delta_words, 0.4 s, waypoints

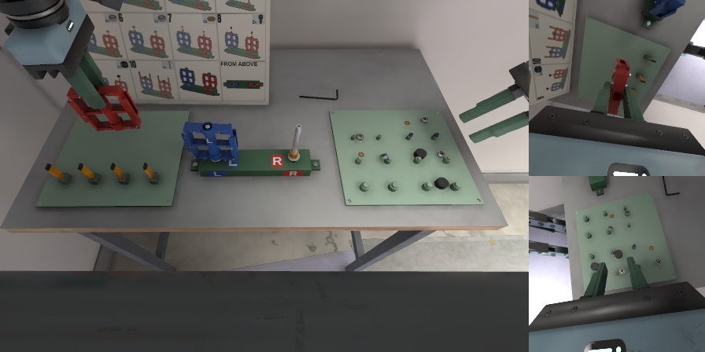R 370 344 300, -62 79 0, 0 -1 100, 36. L -268 288 318, -1 100 0, 8 0 -100, 22. Base. Head 0 60. Camera 437, 0 87 50, 100 0 0

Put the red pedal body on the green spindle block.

R down 1 L right 114 up 59 near 25 cw 2 close 22 E500500
